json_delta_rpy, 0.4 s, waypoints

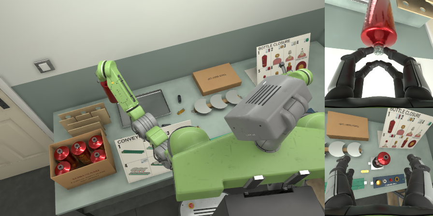R 554 -374 360, 64 -14 -75, 13 -95 29, 126, tips 18 -74 147, 18 74 147, -18 74 147, -18 -74 147. L 682 562 413, 61 28 -74, -42 91 -1, 18, tips 18 16 146, 18 -18 146, -18 -5 145, -18 5 145. Base. Camera -209 272 1297, 58 -1 -82, -9 -99 -6

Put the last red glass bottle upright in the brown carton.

{"right": {"position": {"x": -0.5, "y": -0.3, "z": 0.0}, "rotation": {"roll": 0.1, "pitch": -0.1, "yaw": 0.0}, "index": {"index_x": 0.0, "index_y": -0.1, "index_z": 0.0}, "middle": {"middle_x": 0.0, "middle_y": -0.1, "middle_z": 0.0}}, "left": {"position": {"x": -100.2, "y": 46.1, "z": 40.5}, "rotation": {"roll": 0.2, "pitch": 0.4, "yaw": 4.4}, "grip": 0.03, "thumb": {"thumb_x": -0.2, "thumb_y": -21.5, "thumb_z": -9.9}, "index": {"index_x": 0.0, "index_y": 29.8, "index_z": -14.8}, "middle": {"middle_x": 0.0, "middle_y": 26.6, "middle_z": -17.2}, "ring": {"ring_x": 0.0, "ring_y": -27.8, "ring_z": -16.8}}, "base": {"forward": -0.1, "left": 0.1, "turn_left": 0.0}}
